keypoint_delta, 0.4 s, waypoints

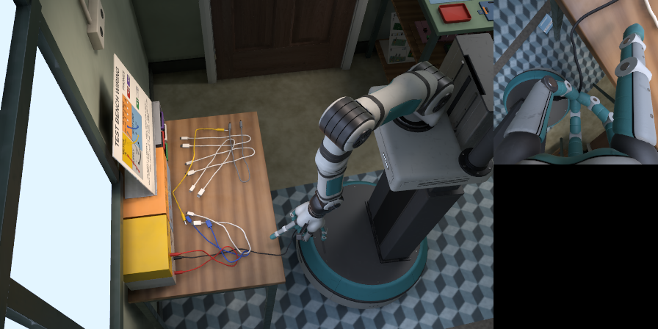R 172 1558 634, -28 96 -4, -8 2 100, 0, tips 0 -6 134, 100 -32 140, 5 4 135, -5 6 134, -89 -29 145. Base. Camera 2360, 0 87 50, 100 0 0

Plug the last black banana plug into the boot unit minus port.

R547576487418456490415455499t500515486i500500500m489488488r510488487l500500500 B500500500
